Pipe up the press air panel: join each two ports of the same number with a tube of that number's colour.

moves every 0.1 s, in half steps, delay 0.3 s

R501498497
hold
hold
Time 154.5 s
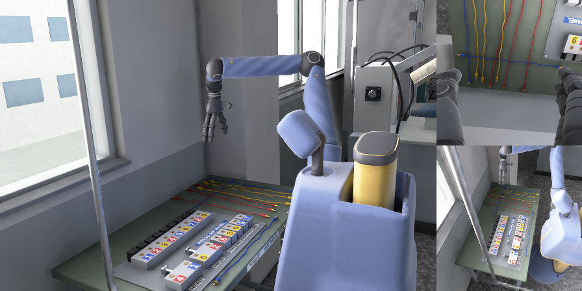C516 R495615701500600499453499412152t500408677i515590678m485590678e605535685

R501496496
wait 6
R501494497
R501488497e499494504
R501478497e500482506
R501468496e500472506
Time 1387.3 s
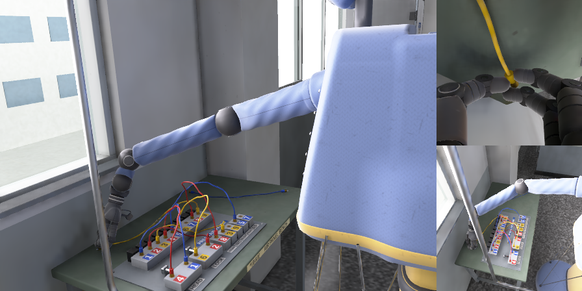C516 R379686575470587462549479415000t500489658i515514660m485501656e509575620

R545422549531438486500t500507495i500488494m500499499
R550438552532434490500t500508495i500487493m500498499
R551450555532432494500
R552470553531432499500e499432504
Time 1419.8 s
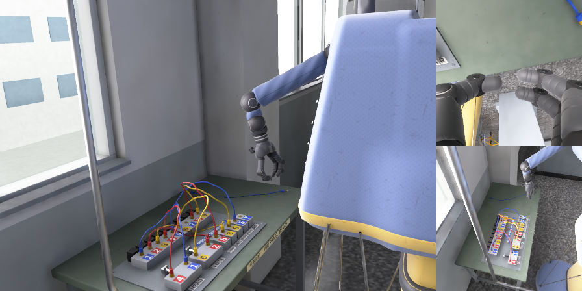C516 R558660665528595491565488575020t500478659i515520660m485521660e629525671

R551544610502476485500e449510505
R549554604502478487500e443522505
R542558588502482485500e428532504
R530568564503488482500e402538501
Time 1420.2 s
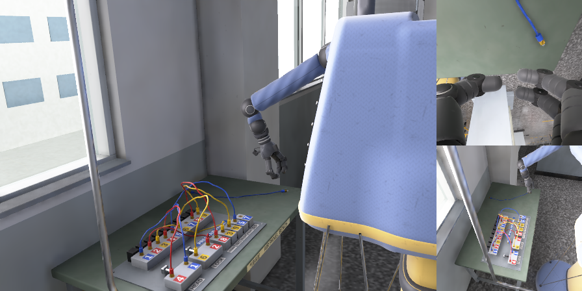C516 R570668690540592494549484586020t500478659i515520660m485521660e622527672

R517568535505492482500e403548497
R505552511506496486500
R500526500504498492500
hold
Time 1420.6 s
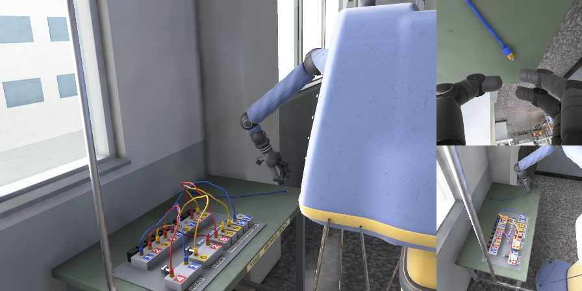C516 R577683705552586497538480590020t500478659i515520660m485521660e605534672

R501498496
hold
hold
hold
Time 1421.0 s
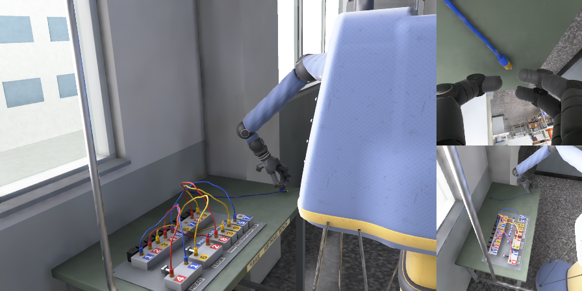C516 R577687706554584499537478590020t500478659i515520660m485521660e601537672

hold
R497494499
hold
hold
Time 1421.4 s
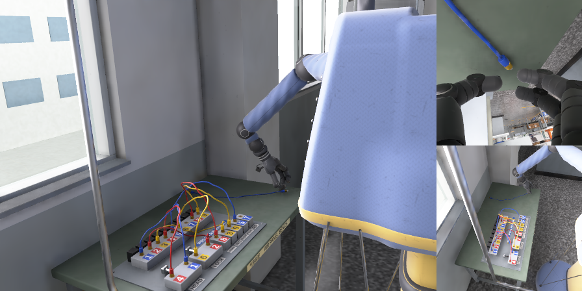C516 R577687706554584499537477590020t500478659i515520660m485521660e600537672

hold
R501512496502496499500
R500526494502492499500
R500528494500494500500
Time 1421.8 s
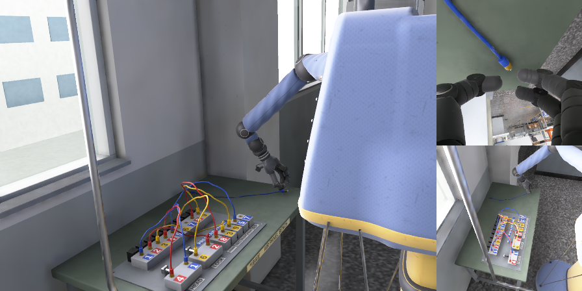C516 R576686706554584499537477590020t500478659i515520660m485521660e600537672

R503524495500496500500
R503518497
R501512497
hold
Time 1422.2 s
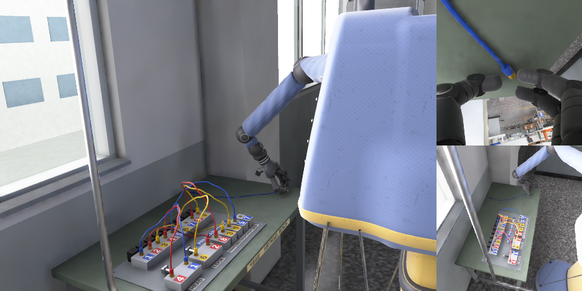C516 R576693705555584501533477592020t500478659i515520660m485521660e597541671

hold
hold
R499498498t500498501
R499496498
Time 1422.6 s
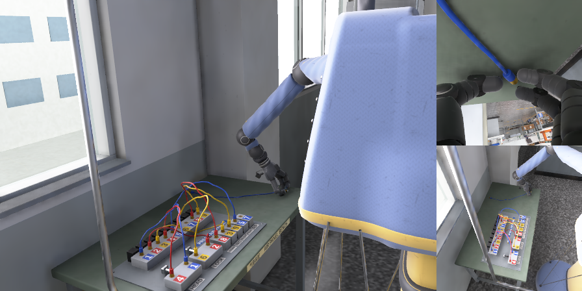C516 R576694705555584501532477592019t500479658i515520660m485521660e597542671

R499498498
R499500496t500498501
R499502496
hold
Rt500497501
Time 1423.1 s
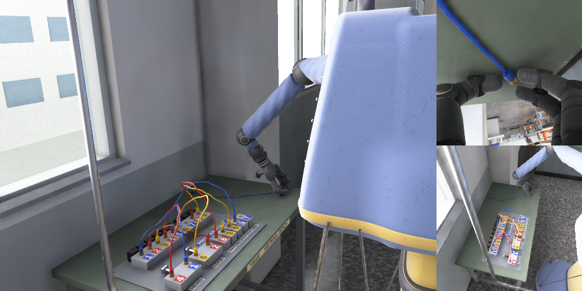C516 R576694705555584502532477592019t500479658i515521660m485521660e597542671

hold
Rt500502501i500496500m500496500
Rt500504501i500495500m500495500
Rm500495500
Rt500504501i500495501m500495500
Rt500503500m500495500
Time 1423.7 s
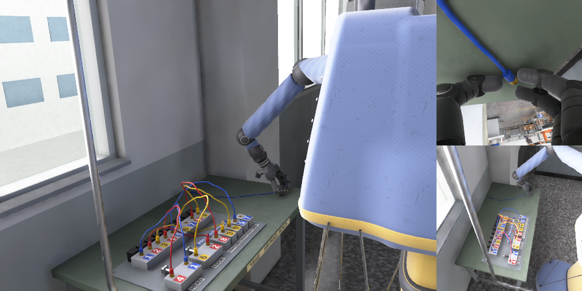C516 R576695705554584501532477592017t500480658i515520660m485519660e597542671

Rt500503500i500496501m500495500
Rt500504500i500495501m500495500
Rt500504500m500495500
Rt500504500m500496500
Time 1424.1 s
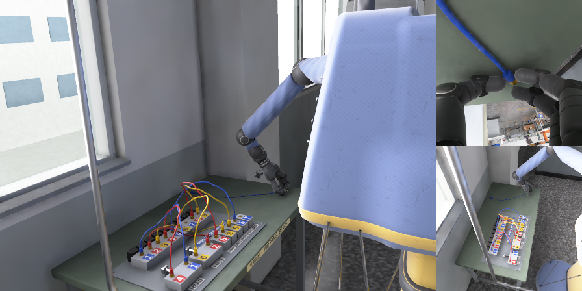C516 R576694705554584502533477592008t500484659i515517660m485513660e597542671

Rt500502498i500497499m500497498
Rt500510492i500489495m500492494
Rt500518486i500483490m500486490
Rt500519486i500480490m500486491
